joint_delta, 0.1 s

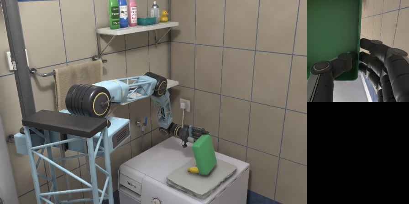R joints 9 93 12 58 -94 96 65, 783 -303 209, -15 -99 -9, 99 -15 7, 0, tips 0 -11 175, 30 10 177, 0 10 178, -30 9 178. Torso joints 934. Camera -897 -713 1083, 86 39 -34, 40 -92 -3

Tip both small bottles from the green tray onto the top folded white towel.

R480533483453502533487500t500519491i500485493m500486493r500488494
